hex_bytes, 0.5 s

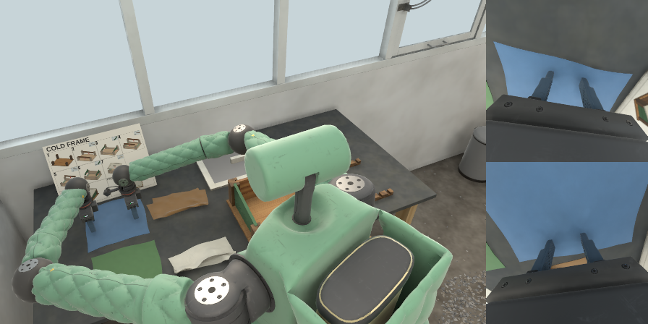R -502 1211 1150, 0 100 0, -39 0 92, 50. L -667 1212 1082, 0 100 0, -38 0 92, 50. Base. Camera 1235, -2 63 77, 100 3 0

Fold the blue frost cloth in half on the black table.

7FC80C8658008008008A980480A85A8008008008AE800800800
